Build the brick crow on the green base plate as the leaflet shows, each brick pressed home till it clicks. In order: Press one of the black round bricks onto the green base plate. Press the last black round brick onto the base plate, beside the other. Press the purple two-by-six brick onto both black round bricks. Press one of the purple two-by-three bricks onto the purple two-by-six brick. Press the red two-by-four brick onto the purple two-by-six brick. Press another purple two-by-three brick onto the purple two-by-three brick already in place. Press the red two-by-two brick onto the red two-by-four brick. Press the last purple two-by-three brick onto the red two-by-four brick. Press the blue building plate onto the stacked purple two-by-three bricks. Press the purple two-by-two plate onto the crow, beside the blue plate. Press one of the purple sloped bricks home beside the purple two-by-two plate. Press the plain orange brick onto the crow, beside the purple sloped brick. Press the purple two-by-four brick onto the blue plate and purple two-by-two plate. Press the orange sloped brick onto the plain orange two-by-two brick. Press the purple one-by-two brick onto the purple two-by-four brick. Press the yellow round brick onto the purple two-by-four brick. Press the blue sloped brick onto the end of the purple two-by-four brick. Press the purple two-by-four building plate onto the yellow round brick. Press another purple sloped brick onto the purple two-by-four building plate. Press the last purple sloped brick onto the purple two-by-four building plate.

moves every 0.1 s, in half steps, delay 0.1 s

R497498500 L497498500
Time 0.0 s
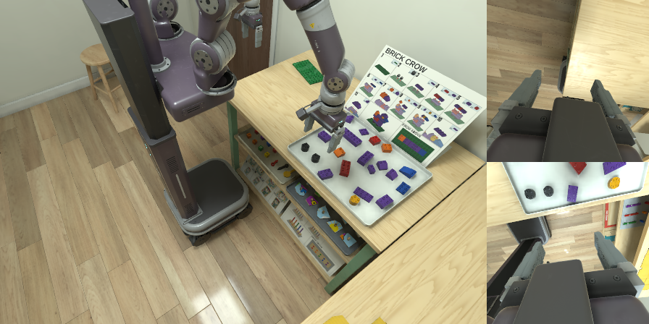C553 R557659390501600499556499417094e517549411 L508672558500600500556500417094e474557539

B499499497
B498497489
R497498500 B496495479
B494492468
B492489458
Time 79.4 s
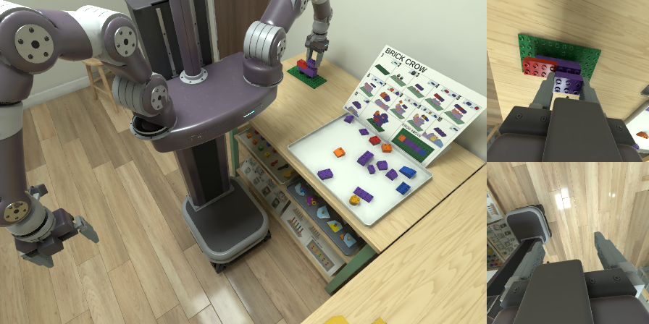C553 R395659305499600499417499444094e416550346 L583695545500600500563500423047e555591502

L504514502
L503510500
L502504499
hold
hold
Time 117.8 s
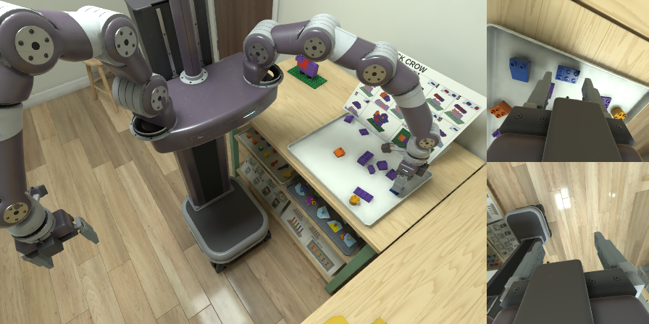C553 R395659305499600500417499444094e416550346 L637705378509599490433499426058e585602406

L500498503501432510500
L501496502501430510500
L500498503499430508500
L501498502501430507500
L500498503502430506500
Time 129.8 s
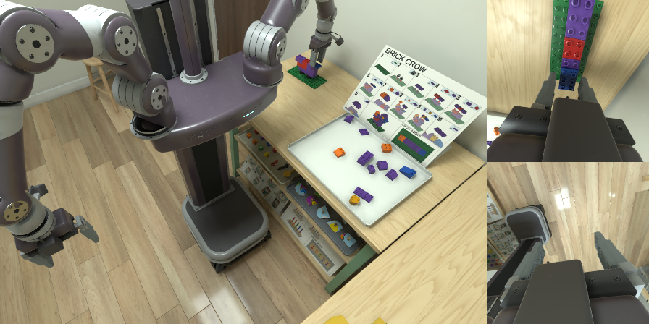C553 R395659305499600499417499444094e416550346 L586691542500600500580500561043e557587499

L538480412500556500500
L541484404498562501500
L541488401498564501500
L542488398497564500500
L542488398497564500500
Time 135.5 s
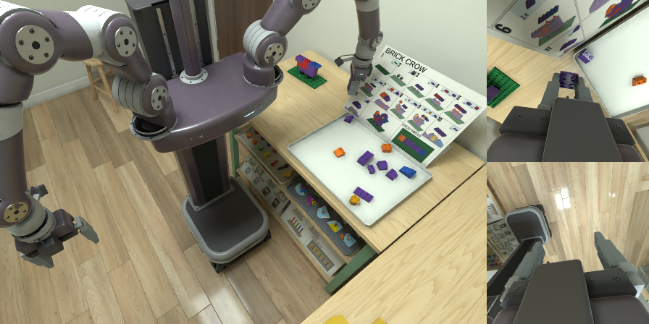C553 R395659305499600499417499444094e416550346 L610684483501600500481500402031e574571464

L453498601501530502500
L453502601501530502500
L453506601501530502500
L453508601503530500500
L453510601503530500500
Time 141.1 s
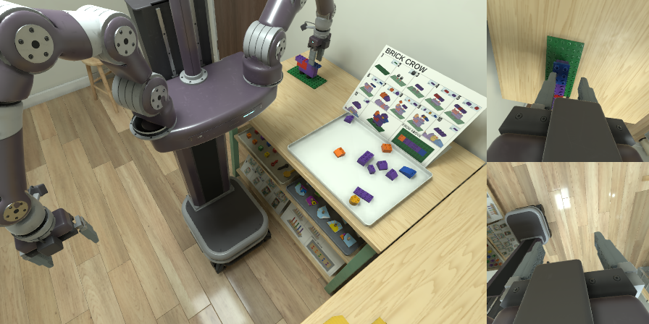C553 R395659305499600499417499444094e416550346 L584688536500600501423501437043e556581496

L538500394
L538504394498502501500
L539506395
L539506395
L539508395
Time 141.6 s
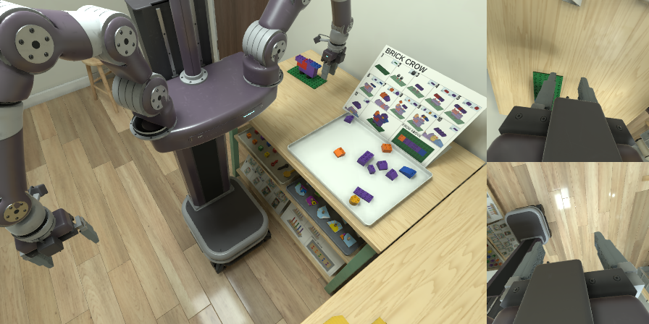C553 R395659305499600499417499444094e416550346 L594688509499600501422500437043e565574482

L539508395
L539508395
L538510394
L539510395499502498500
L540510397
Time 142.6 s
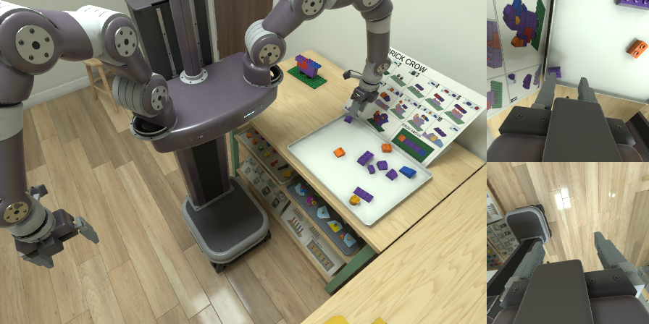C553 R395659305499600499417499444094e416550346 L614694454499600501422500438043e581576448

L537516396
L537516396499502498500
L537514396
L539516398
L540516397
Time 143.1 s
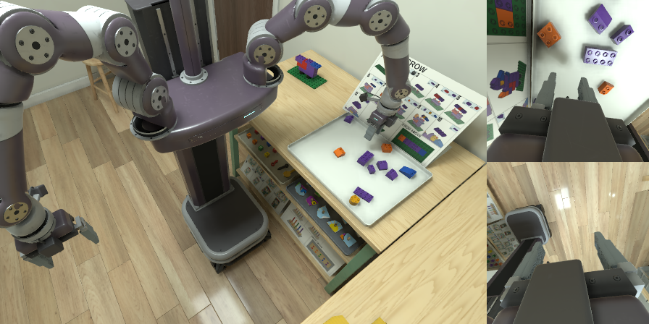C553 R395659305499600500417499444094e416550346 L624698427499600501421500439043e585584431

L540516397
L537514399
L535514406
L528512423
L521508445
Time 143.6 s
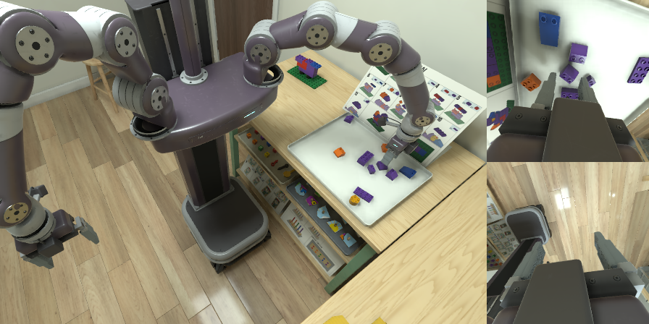C553 R395659305499600500417499444094e416550346 L634703400499600501421500439043e587596415

L512504468
L505500488499502498500
hold
hold
hold
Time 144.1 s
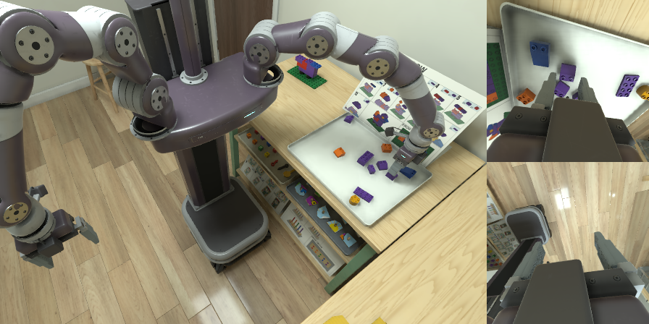C553 R395659305499600500417499444094e416550346 L637704392500600501421500439043e587602411

hold
hold
hold
L498498504
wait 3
L498514501
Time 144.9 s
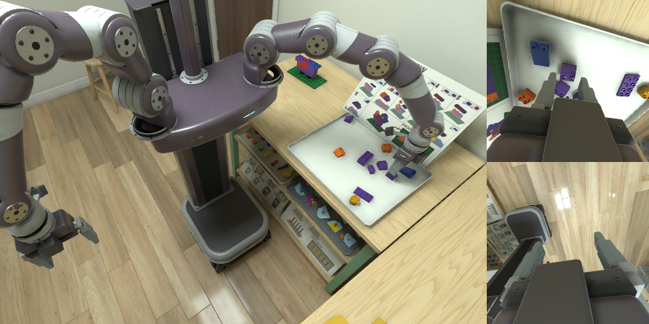C553 R395659305499600500417499444094e416550346 L637704393500600500421500439043e587602411

L498528501
L500534503
L501532502
L498528501
L498520501
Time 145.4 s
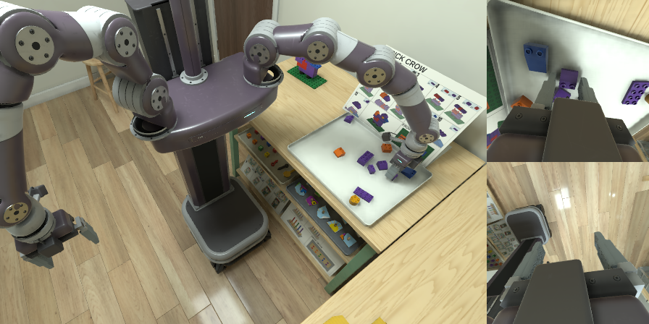C553 R395659305499600500417499444094e416550346 L637712393500600501421500439043e588608411

L498510501
hold
hold
hold
L500498500500500500460
L500498500500500500460
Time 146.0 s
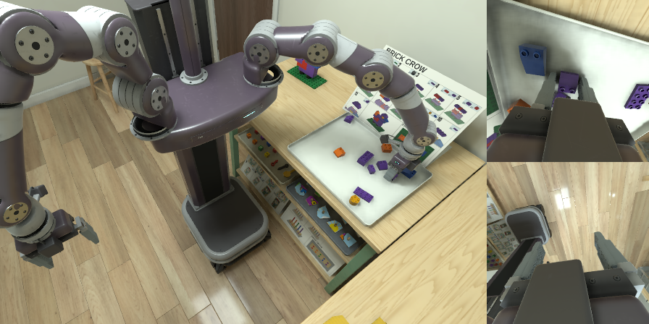C553 R395659305499600500417499444094e416550346 L637714393500600500421500439043e588611411

L498498501500500500469
hold
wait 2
L498476501
L497454508
L488446532
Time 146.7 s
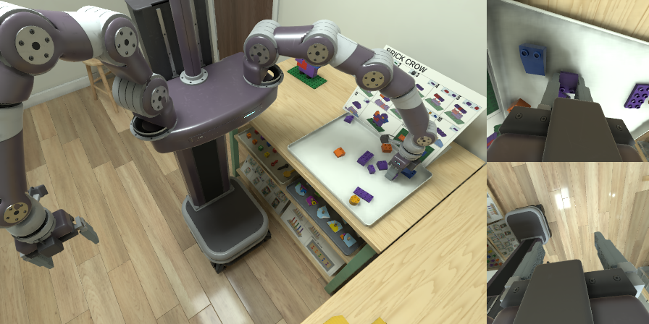C553 R395659305499600500417499444094e416550346 L637712393500600501421500439031e588609411

L476452561
L465462585
L460474598
L458480602
L458480602
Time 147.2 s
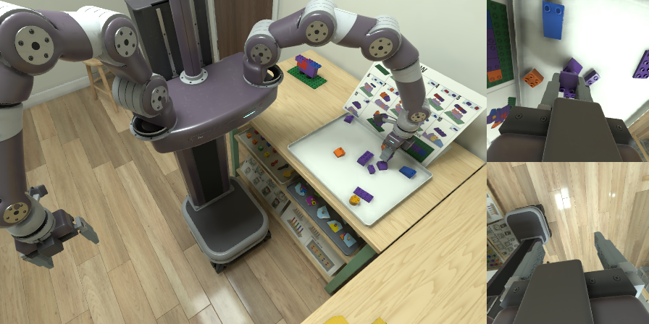C553 R395659305499600500417499444094e416550346 L632702406501600500421500439031e587591420

L457482603
L457482603500498500500
L458482605
L458482605
L460482603
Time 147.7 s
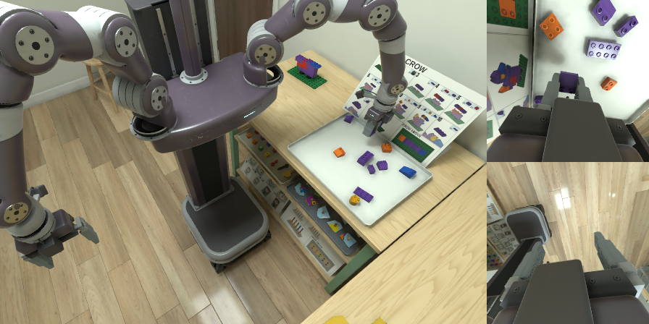C553 R395659305499600500417499444094e416550346 L620697436501600499421500439031e584580437

L458482602
L460482603501498502500
L457482603
L457482603
L460484603
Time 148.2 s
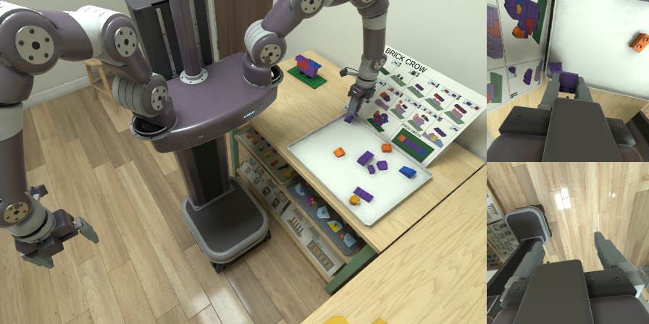C553 R395659305499600500417499444094e416550346 L610692463501600499422500438031e578574455

L460486603
L460488603
L458488605501498502500
L457488603
L458488602
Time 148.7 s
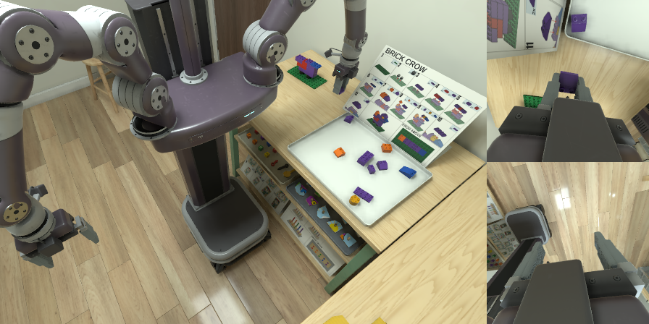C553 R395659305499600499417499444094e416550346 L600689490501600499422500438031e569572472

L460488603
L458490605
L458492605
L460494603503498500500
L460498603
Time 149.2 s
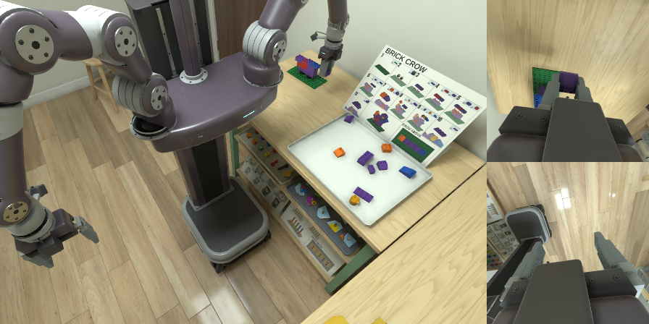C553 R395659305499600499417499444094e416550346 L589686517500600499422500437031e560574487

L460502603
L460506603
L460506601501498502500
L462506594
L469508577
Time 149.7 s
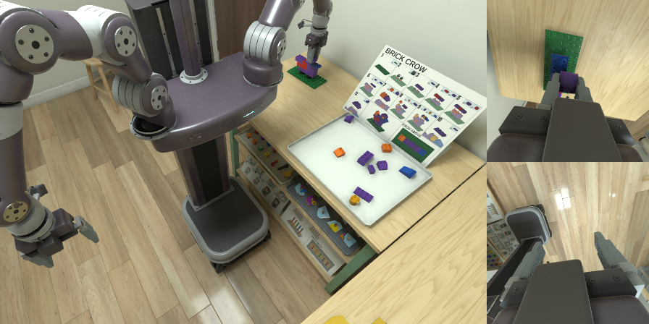C553 R395659305499600499417499444094e416550346 L579687544500600499423500437031e552583500

L479510555
L488506529
L497502508
hold
L500500497
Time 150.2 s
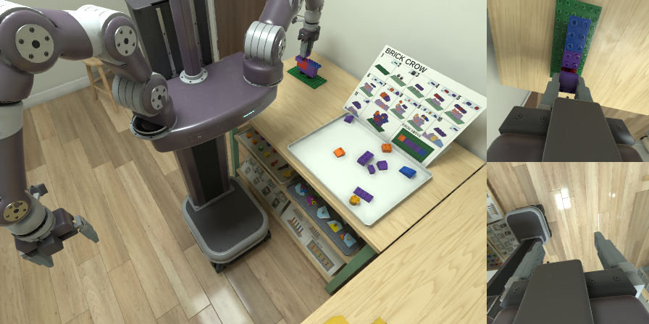C553 R395659305499600499417499444094e416550346 L574689556500600500423500436031e549591506

hold
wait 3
L500498497
L500498494
hold
hold
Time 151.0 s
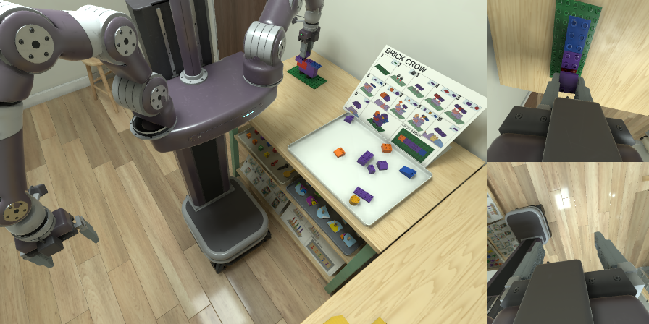C553 R395659305499600499417499444094e416550346 L574689556500600500423500436031e549591506

L502498499
hold
L500502500
L499510498
L497514500
L498514501
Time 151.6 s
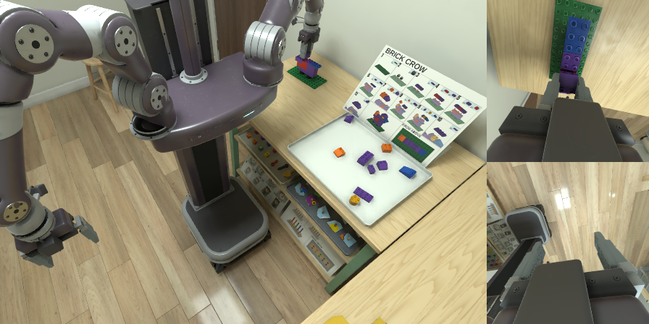C553 R395659305499600499417499444094e416550346 L574690556500600500423500436031e549592506

L500512503502502499500
L502510499
L500506497
hold
hold
L500496497
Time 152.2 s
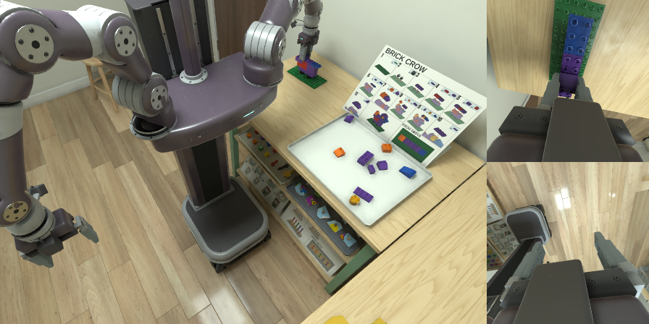C553 R395659305499600499417499444094e416550346 L574693556500600500422501437031e549595506

L500494497
L500492497
hold
L500504497
L500512497
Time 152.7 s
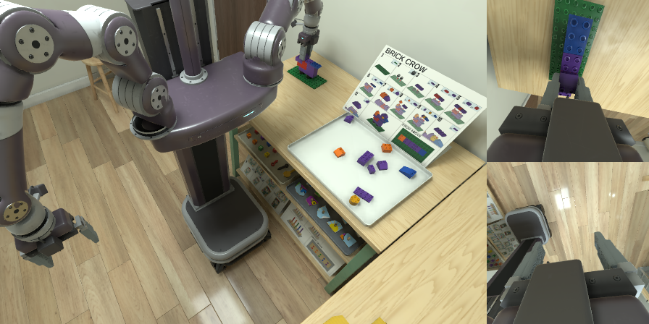C553 R395659305499600499417499444094e416550346 L574692556500600500422500437031e549594506

L499516498
L499518498
hold
hold
L500506497
L500500497
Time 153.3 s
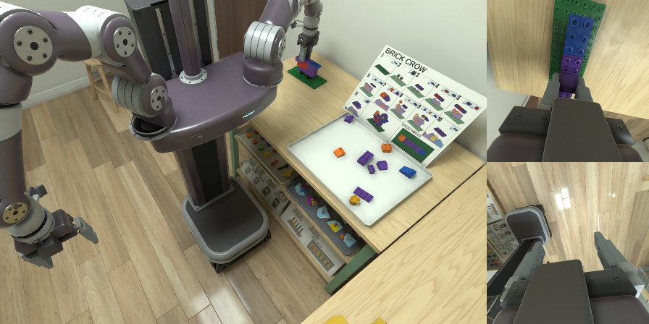C553 R395659305499600500417499444094e416550346 L574694556500600501422501437031e549596506

L500498497
hold
hold
L500498497500500500512
hold
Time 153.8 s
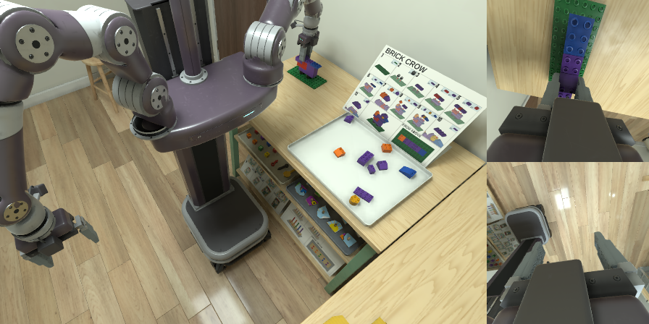C553 R395659305499600499417499444094e416550346 L574694556500600500422500437031e549595506

hold
hold
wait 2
L500476497
L503456492500498500500
L517452467500494500500
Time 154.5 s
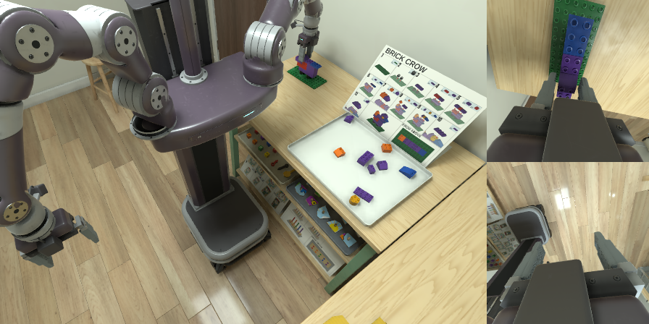C553 R395659305499600499417499444094e416550346 L574692556500600500422500437043e549594506

L530462437498490501500
L542474417498486501500
L548484406500486500500
L549488400500484500500
L547488401498484501500
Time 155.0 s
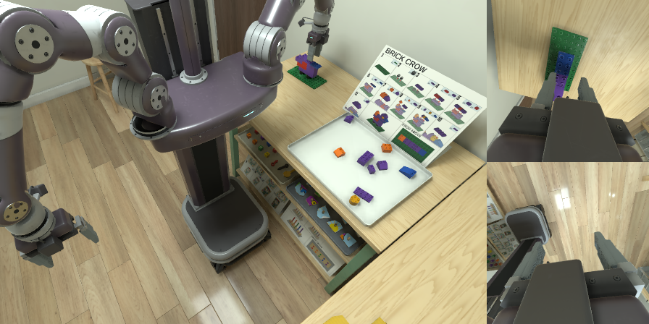C553 R395659305499600499417499444094e416550346 L583684540500600501429501430043e554580497

L548490403497484500500
L548490403497484500500
L548490403497484500500
L550490402500484500500
L550492402500484500500
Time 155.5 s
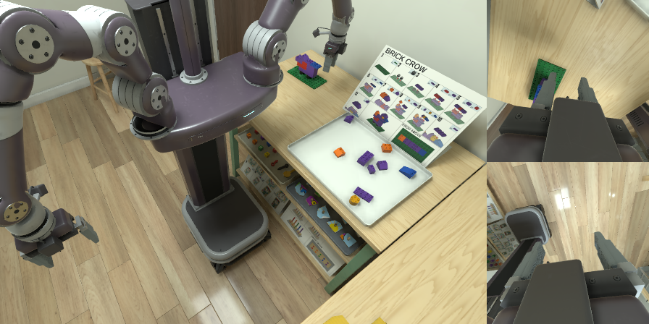C553 R395659305499600499417499444094e416550346 L594681517500600501439500421043e562571483

L550492402499484498500
L547492401497484500500
L548494403497484500500
L550506404499484498500
L548518406499484498500
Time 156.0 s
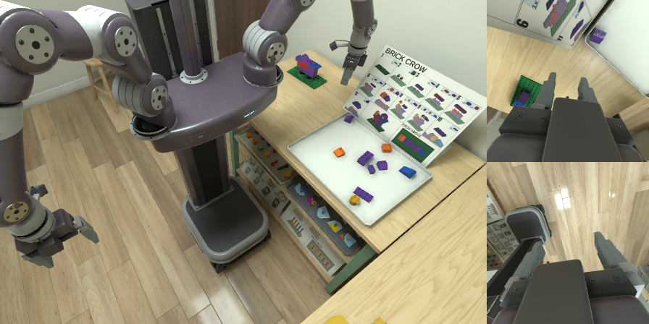C553 R395659305499600499417499444094e416550346 L606679491500600501451500413043e570568468

L548526406499486498500
L548530406497486500500
L547530407499484498500
L547530407499484498500
L547530407499484498500
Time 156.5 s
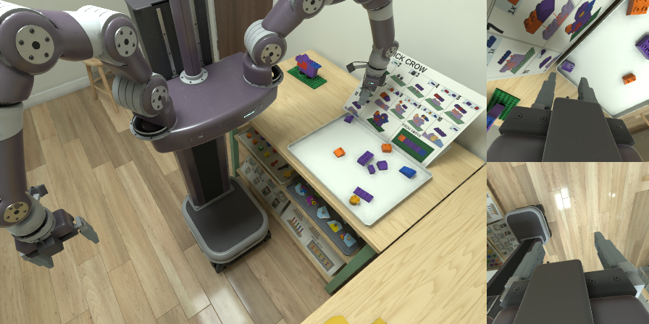C553 R395659305499600499417499444094e416550346 L620686464500600501465500406043e579573454

L547532407499486498500
L547534407499486498500
L546538410499484498500
L543542415499486498500
L538544422499488498500
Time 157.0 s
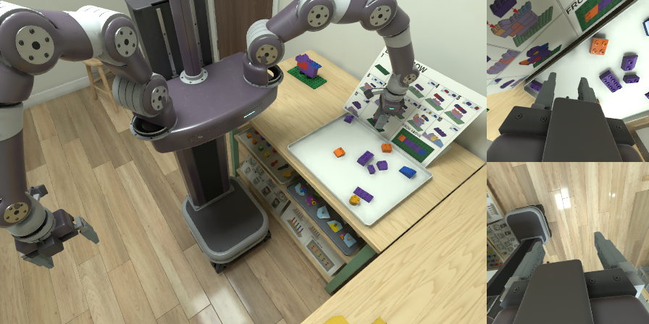C553 R395659305499600500417499444094e416550346 L631694442500600501477501403043e587585439

L533538437499490498500
L523530454499492498500
L512518474
hold
L500500500
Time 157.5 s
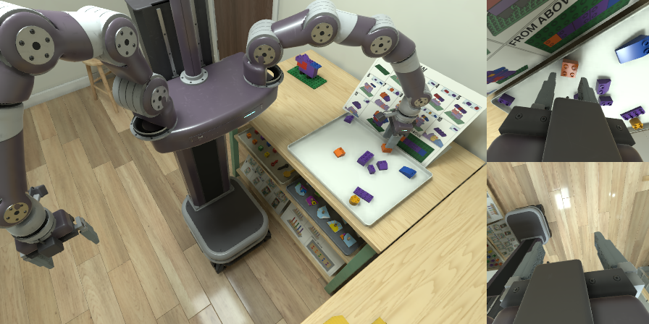C553 R395659305499600500417499444094e416550346 L639703425499600501487500401043e591598430

hold
hold
hold
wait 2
L497498503
hold
